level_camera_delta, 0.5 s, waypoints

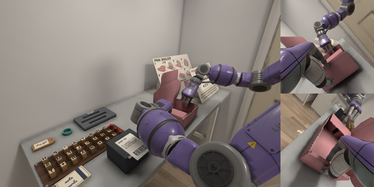R 274 402 766, -12 98 13, -68 1 -73, 2, tips 15 30 125, 18 49 121, 7 45 62, -10 44 55. L 129 372 591, 25 84 48, -56 54 -63, 17, tips 15 -23 124, 16 -66 124, 6 -43 74, -10 -40 66. Base. Camera 449, 0 39 92, 100 -1 0

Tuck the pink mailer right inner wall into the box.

R494501491498499501498t506544478i504480487m500500500 L503507501499500500519t500500500i497463500m500500500r500500500 B500500500
